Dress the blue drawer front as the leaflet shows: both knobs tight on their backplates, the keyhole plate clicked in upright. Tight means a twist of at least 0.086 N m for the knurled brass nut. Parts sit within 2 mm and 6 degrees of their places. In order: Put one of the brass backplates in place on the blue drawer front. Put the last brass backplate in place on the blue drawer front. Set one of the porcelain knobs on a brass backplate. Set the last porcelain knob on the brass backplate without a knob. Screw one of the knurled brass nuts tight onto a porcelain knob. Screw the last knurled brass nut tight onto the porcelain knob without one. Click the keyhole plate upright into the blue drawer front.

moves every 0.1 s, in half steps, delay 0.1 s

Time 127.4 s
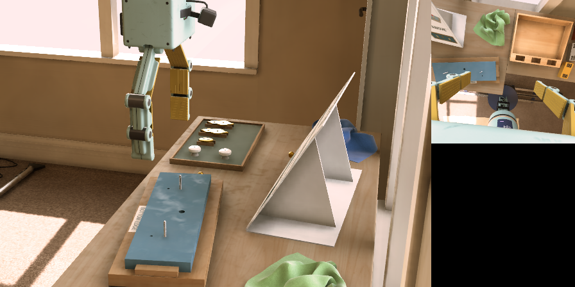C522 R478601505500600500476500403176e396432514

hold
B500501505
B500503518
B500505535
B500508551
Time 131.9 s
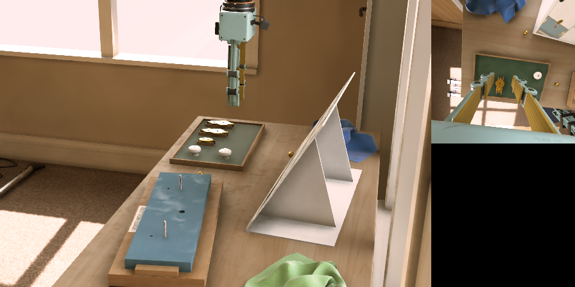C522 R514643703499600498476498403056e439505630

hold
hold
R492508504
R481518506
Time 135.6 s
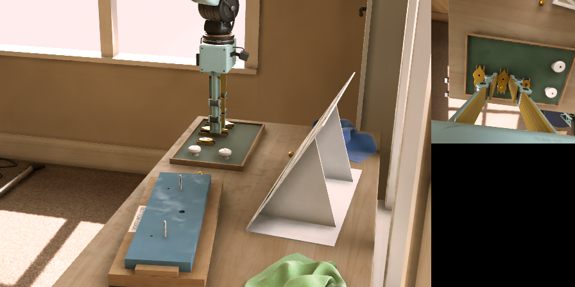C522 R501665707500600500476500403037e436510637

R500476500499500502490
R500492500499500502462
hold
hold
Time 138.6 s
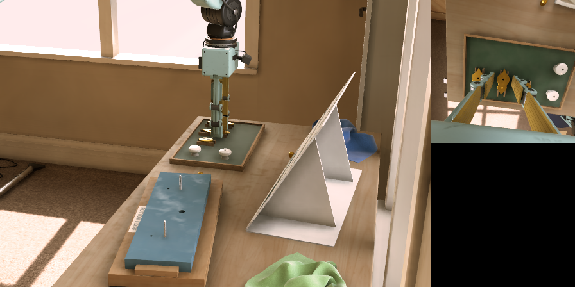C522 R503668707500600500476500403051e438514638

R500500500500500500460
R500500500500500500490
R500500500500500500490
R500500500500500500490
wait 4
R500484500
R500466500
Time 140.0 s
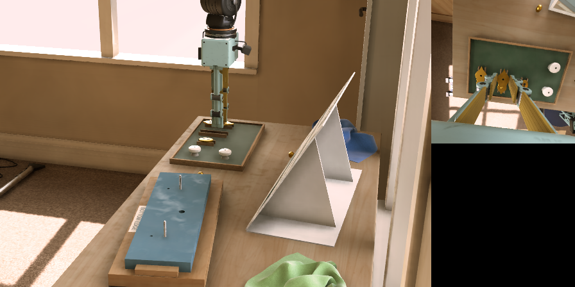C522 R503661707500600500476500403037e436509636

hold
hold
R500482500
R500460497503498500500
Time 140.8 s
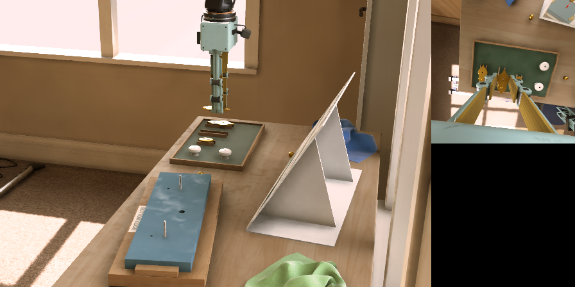C522 R502648703501600501477502403037e433498631

R483488380498498503500
R481494378
R481498378495498504500
R482500377495496504500
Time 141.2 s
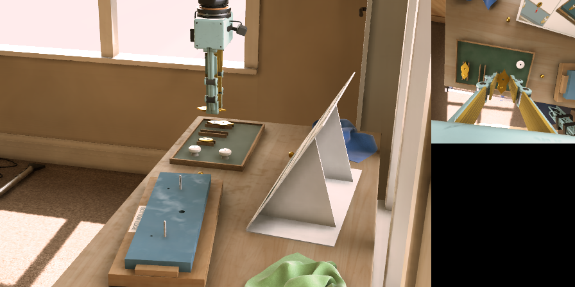C522 R498643679501600502479503402037e431482617

R481500378
R480500377496498502500
R480500377
R481498378496498502500
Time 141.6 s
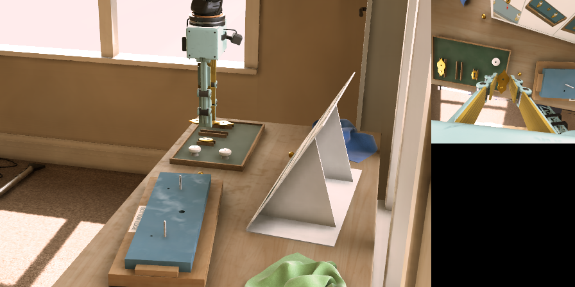C522 R494643653501600502481503402037e430471603

R481500378
R481500378495498504500
R482500377
R482500377494496501500
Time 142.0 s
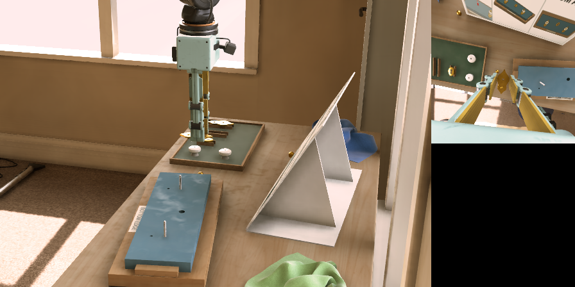C522 R490643628501600503483503402037e430463589

R481500378
R481500378496498502500
R481500378496498502500
R481502378
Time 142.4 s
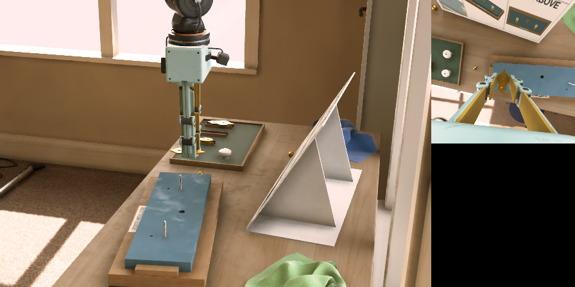C522 R485643602501600502485503401037e430457574

R481502378494498501500
R482500377
R481500378496498502500
R481500378496498502500
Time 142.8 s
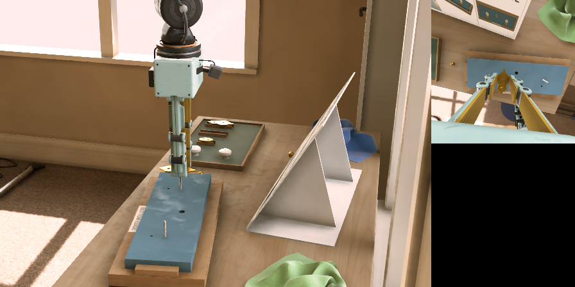C522 R481643576501600502486502401037e430452559

R481502378494496501500
R483506382
R485518398494498501500
R490526421
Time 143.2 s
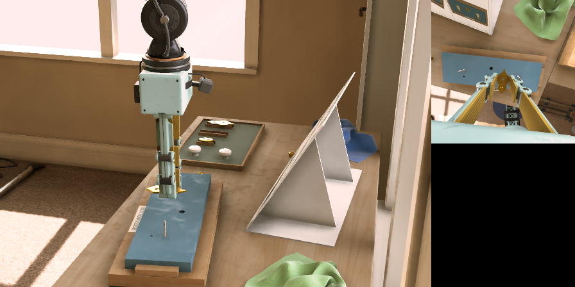C522 R477643550501600503488503401037e430450542

R494536457493498503500
R499538484494496501500
R503526500
hold
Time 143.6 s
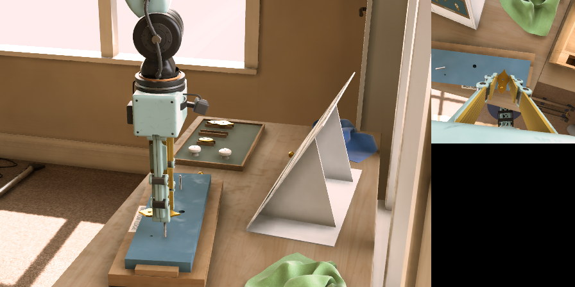C522 R475650540500600501490501401037e436454536

R500498500500500500500
R500500500
hold
hold
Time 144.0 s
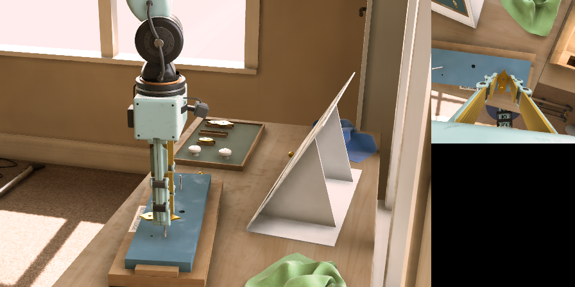C522 R475651540500600500491500400037e437455537

R502502497
R502506497
R502508497
R501506498
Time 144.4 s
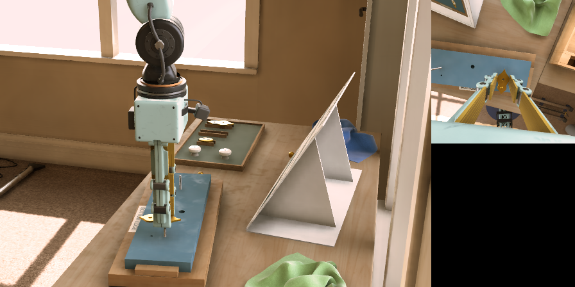C522 R475652539500600500490500400037e438455537

R500504500
R500504500
R500504500
hold
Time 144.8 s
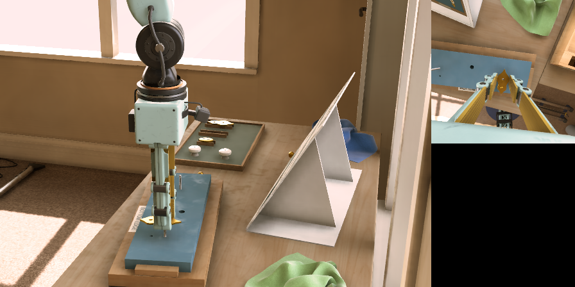C522 R475653539500600500491500400037e439456537

hold
hold
R500514500
R500526500
R500532500
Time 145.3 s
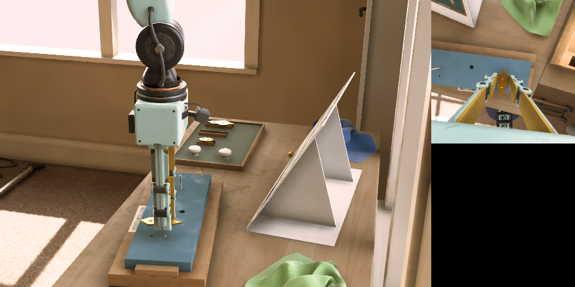C522 R475654539500600500491500400037e440457537

R500526500
R500520500
R500514500
R500506500
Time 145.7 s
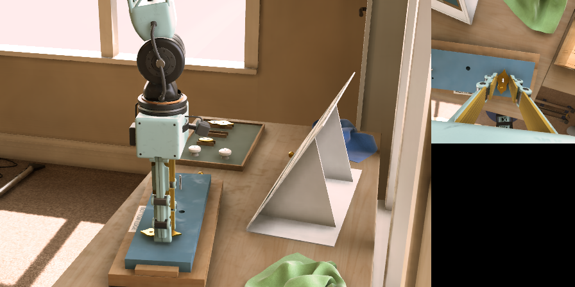C522 R475660539500600500491500400037e445461537

hold
hold
R500504500500500500515
R500504500500500500513
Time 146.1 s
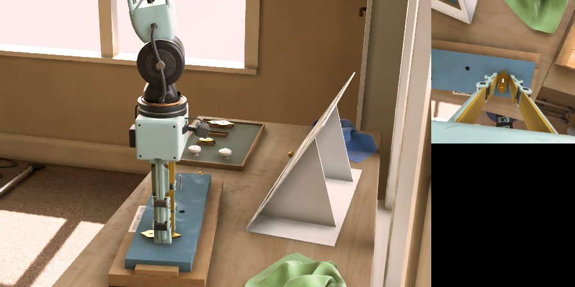C522 R475660539500600500490500400037e445462537

hold
hold
hold
hold
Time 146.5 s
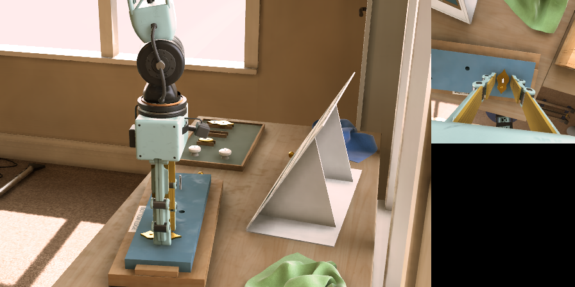C522 R475660539500600500491500400049e445462537

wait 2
R500488500500500500506
R500468503
R500436510500502500500
R503420524500504500500
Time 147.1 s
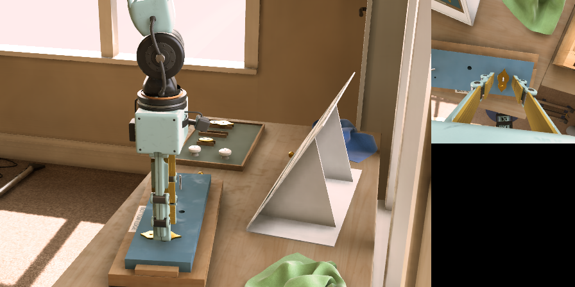C522 R475656540500600500490500400056e443459537

R510430559
R515458592502502501500
R519482614500502503500
R517492618502502501500
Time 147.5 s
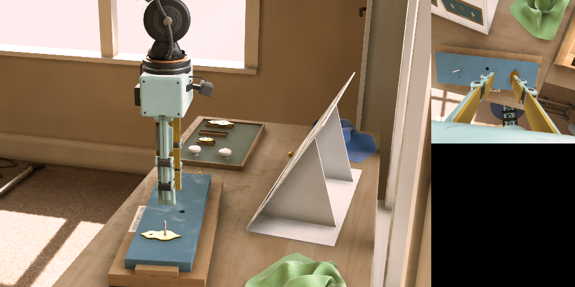C522 R478643554500600500488500401056e431451544

R518500619
R518502616503502500500
R518500619
R515500619504502501500
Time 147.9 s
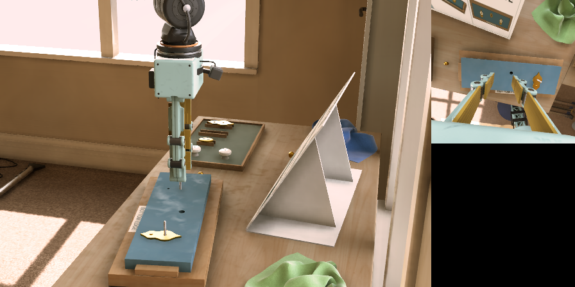C522 R482643578500600498486498401056e430453560

R517502618
R517502618
R518502619506502499500
R518502619
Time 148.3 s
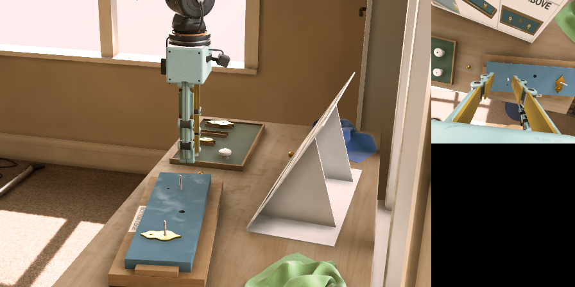C522 R486643603500600498486498401056e430457575

R517502618
R517500618504502501500
R518502619
R518502619504502498500
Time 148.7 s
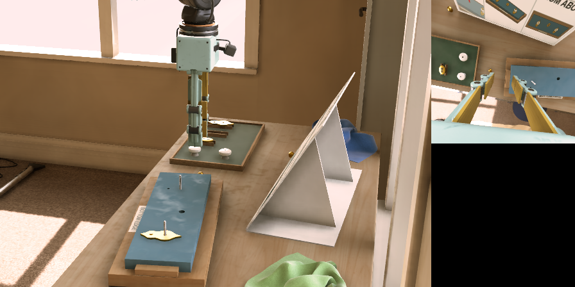C522 R490643627499600499484499401056e430463588

R515502619
R517502618504502498500
R519502617
R519502617506502499500
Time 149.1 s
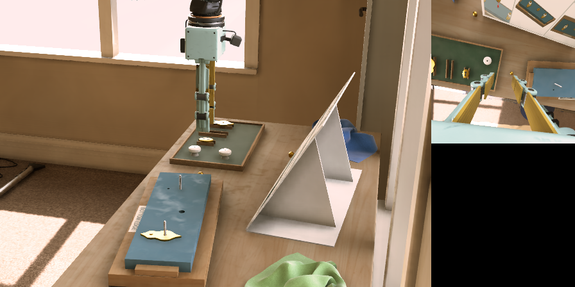C522 R493643649500600498483498402056e431471602

R517502618
R518504616504502498500
R518502619
R517502618
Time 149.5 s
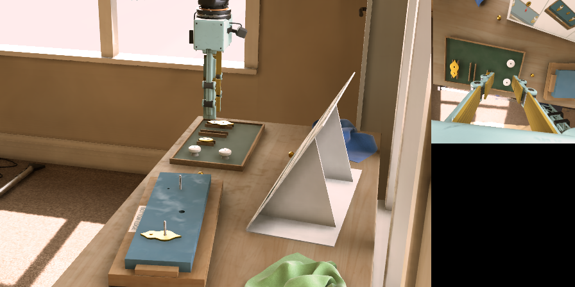C522 R498643676499600498481498402056e432481615

R518502616504502498500
R518502616
R519506617
R518510616506502499500
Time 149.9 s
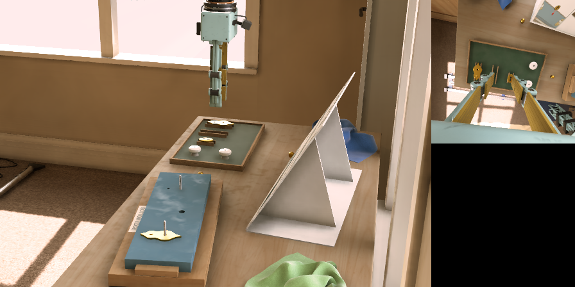C522 R502642701499600498480498402056e433494628

R518524612
R517542600505502496500
R510568569505502496500
R504582532505504496500
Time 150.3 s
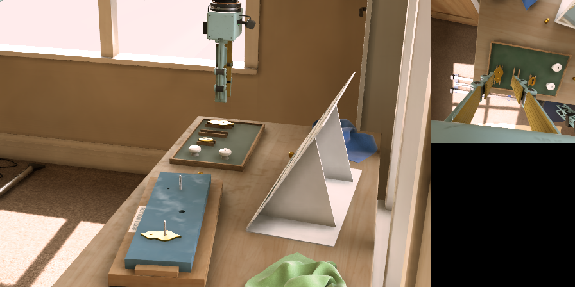C522 R506648723499600498479498402056e435514641

R503572510
R500548503
R500524500
hold
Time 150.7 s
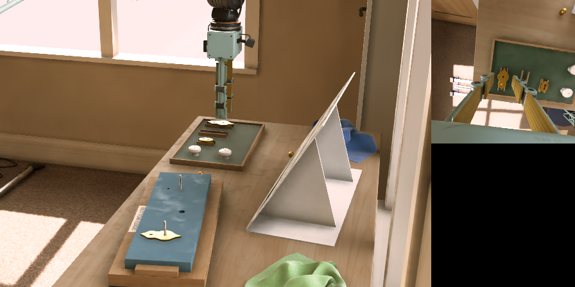C522 R506661725500600499477499403056e437525645

hold
hold
R500508500
R500514500
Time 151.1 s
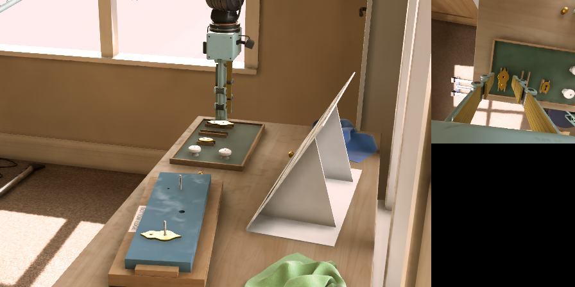C522 R506662725500600500477501403056e437524645

R500524500
R500526500500502500500
R500524500
R500518500
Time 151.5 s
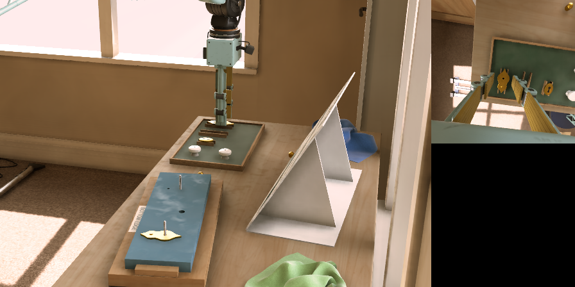C522 R506667725500600500476500403056e437527646

R500510500
hold
hold
R500498500500500500460
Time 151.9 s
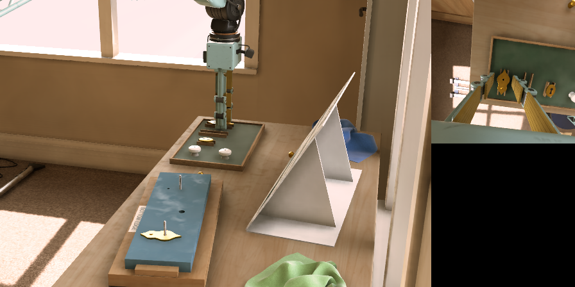C522 R506668725500600500476500403056e438528646

R500500500500500500460
R500500500500500500460
R500500500500500500460
R500500500500500500490
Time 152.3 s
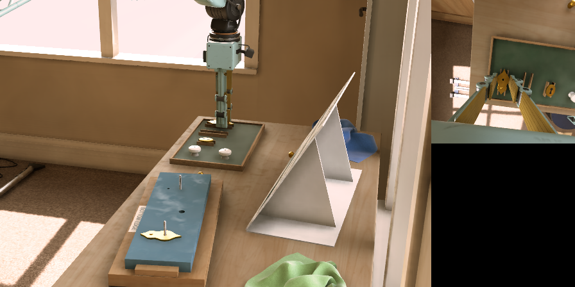C522 R506668725500600500476500403037e438528646

R500500500500500500490
R500500500500500500490
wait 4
R500482500
R500466500
R500454500
R500462500
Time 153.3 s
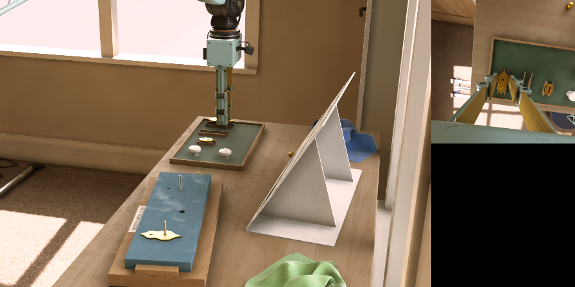C522 R506666725500600501476501403037e437526645

R500476500
hold
hold
hold
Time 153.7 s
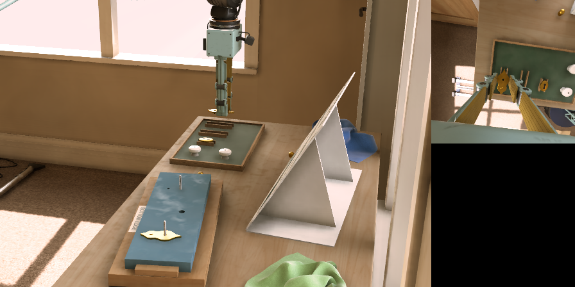C522 R506659725500600501476501403037e436523645

hold
R501498498
hold
hold
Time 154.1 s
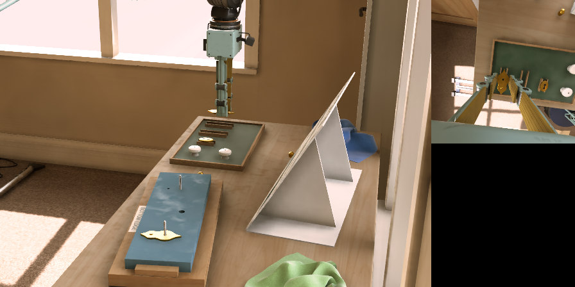C522 R506660725500600500476500403037e436523645

hold
R500484500
R498464499
R497436488500498500500
R495424469499496502500
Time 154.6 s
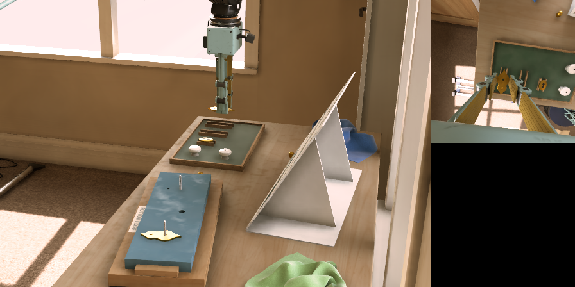C522 R506656725500600501476501403037e436520644

R489434436499496502500
R484460405
R480484387499498502500
R478490383498496503500
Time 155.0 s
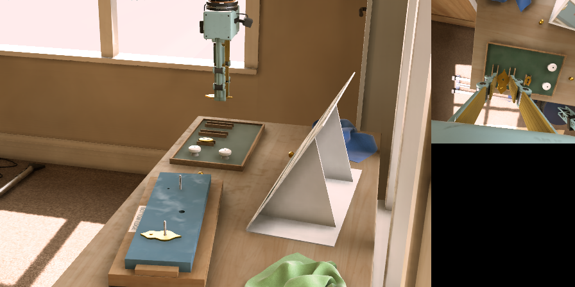C522 R504644713501600501479502402037e433503635

R478498383
R479500384495498504500
R479500384495498504500
R479498384495498504500
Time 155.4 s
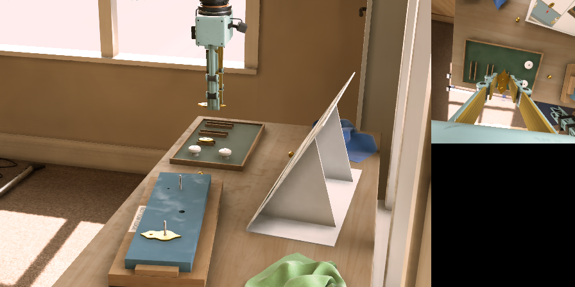C522 R499643688501600503481503402037e431486621

R479498384495496504500
R479498384
R481500386496498502500
R481500386496498502500
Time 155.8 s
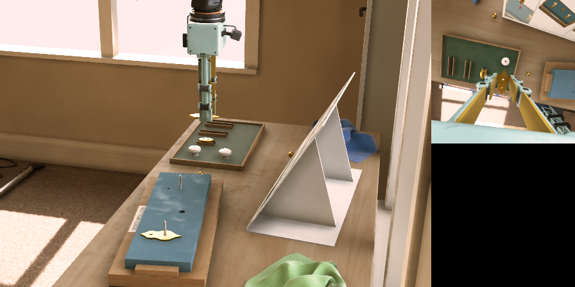C522 R494643663501600502483502402037e430474608

R479500384496498502500
R479500384496498502500
R479500384496496502500
R481500386
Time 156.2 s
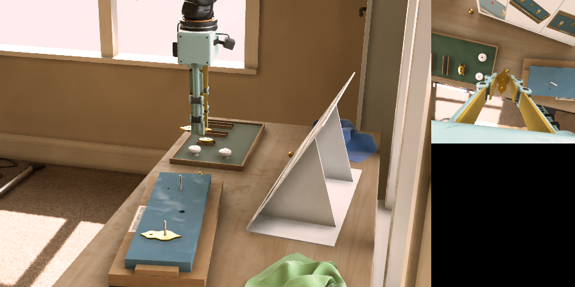C522 R490643642501600503484503401037e429465595

R479500384
R479500384494498501500
R480502387494496501500
R482506391
